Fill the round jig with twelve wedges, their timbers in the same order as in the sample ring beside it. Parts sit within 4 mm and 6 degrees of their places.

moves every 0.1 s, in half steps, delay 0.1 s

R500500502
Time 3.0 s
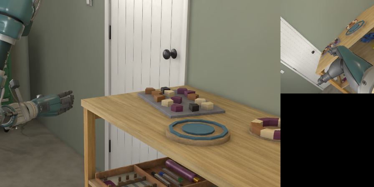C515 R424616661501503600599487499096t515488623i521606624m504606625r487607622l472604602e397593537

hold
Ri501500500r500489501l500498501
Ri502500500m501500500r500458494l502476507
Rm502500500r502436467l506446496
Rm502500500r503447447l507438468
Ri501500500r502475452l504460454
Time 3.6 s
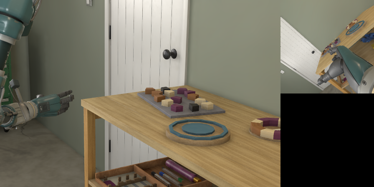C515 R424616661501503600599487499096t515488623i523605624m505606625r488565615l474580609e397593537

Rl502486464
Rr500500493l501500485
Rr500500498l501500497
R501502504l501500498
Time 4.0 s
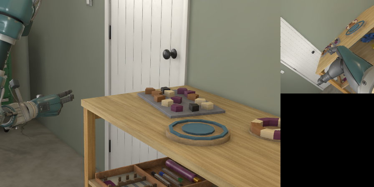C515 R424616661501503600599487499096t515488623i524605624m506606625r490540568l478538564e397593537

R507502506498498498500r500500499
R514502511495492493500l500500498
R523502515492488488500l500500498
R535502519489484485500
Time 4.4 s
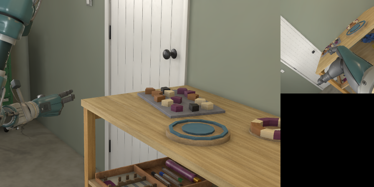C515 R425617662499504600599485501096t515488623i524605624m506606625r490540567l479538562e399594537

R543504521486478481500
R552502523481474474500l500501499
R561502523478472469500
R567500522474470466500
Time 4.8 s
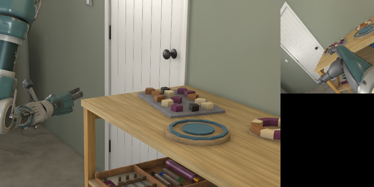C515 R432617666487515598595473517096t515488623i524605624m506606625r490540566l479539560e408596537

R574498517469468461500
R584494511466468456500
R591490502463468454500
R598486491459470453500
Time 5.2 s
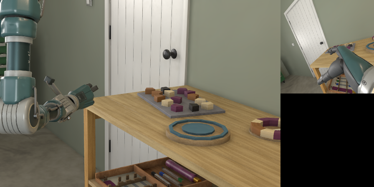C515 R447618669474539588579456543096t515488623i524605624m506606625r490540566l478539560e425597536

R604480480455472450500e601480494
R608474471453474450500e601472494
R612466462453476450500e599466494
R612458451451480449500e593460493
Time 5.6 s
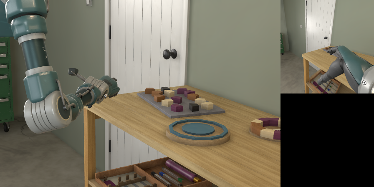C515 R468615664478571567551450570096t515488623i524605624m506606625r490540566l478539560e445593536

R610448441451484451500e589456492
R607440434452488454500e584452491
R602434431453492458500e575450491
R592430427455496460500e567448491
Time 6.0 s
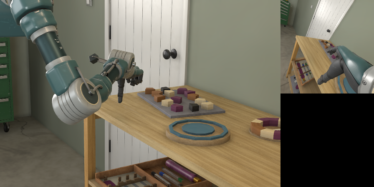C515 R492606652500593538527464589096t515488623i524605624m506606625r490540566l478539560e463585534

R580428427458500465500e557450491
R569428430462502468500e549454492
R558432436467502473500e542458492
R546440444472502478500e534462493
